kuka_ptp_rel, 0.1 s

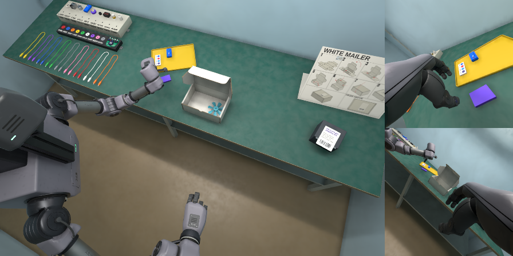R joints 26 47 116 94 -85 -29, 492 -282 252, 13 28 -95, 39 87 31, 51, tips 16 14 124, 23 79 125, 5 80 125, -11 40 66, -27 38 59. L joints 18 21 97 -33 -110 73, 449 526 123, -1 24 -97, 5 -97 -24, 57, tips 15 -10 124, 24 -82 126, 5 -83 126, -11 -40 66, -27 -38 60. Torso joints 470. Base. Camera 563 -326 1109, 1 39 -92, 96 -26 -10

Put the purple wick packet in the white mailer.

R: PTP_REL {A1 0.07, A2 -0.12, A3 -0.04, A4 -0.08, A5 -0.08, A6 0.01}
R: GRIP(51.0)
L: PTP_REL {A1 1.03, A2 0.30, A3 -2.42, A4 3.03, A5 0.49, A6 1.29}
L: GRIP(58.7)
L: SET_thumb({thumb_x -0.1, thumb_y 1.1, thumb_z 0.0})
L: SET_middle({middle_x 0.0, middle_y -0.9, middle_z 0.1})
